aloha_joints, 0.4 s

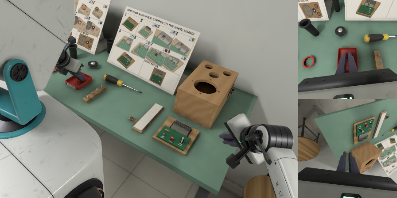R joints 72 72 -65 109 -92 58 -127, 545 -275 910, 52 39 -76, 16 83 53, 11. L joints 81 79 -89 116 -124 64 60, 515 412 825, 54 14 -83, 24 -97 0, 9. Torso joints 266. Base. Camera -27 -328 1469, 64 41 -65, 60 -79 9
[1.405, 1.379, -1.558, 2.025, -2.170, 1.113, 1.043, 0.07, 1.253, 1.263, -1.142, 1.904, -1.599, 1.017, -2.208, 0.08, 0.266, 0.000, 0.000, 0.000]

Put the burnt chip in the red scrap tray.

[1.406, 1.379, -1.557, 2.025, -2.170, 1.112, 1.042, 0.23, 1.253, 1.263, -1.142, 1.904, -1.599, 1.017, -2.208, 0.00, 0.266, 0.000, 0.000, 0.000]
